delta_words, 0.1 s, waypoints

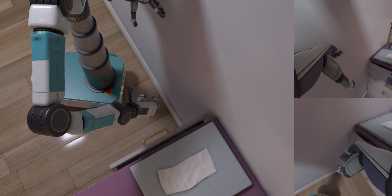R 5 1342 464, 1 74 67, 95 20 -24, 22, tips 15 29 122, 21 66 123, 4 66 123, -12 67 120, -28 69 108. L 6 1132 715, 33 77 -55, -94 32 -12, 93, tips 15 10 122, 21 -103 119, 4 -105 123, -13 -106 119, -28 -102 98. Camera 2108, 0 95 33, 100 0 0

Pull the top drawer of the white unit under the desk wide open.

R right 5 down 63 near 33 tipnear 22 cw 10 tipleft 7 close 1t500500500i499500500m500501500r500500500l500500500 L right 0
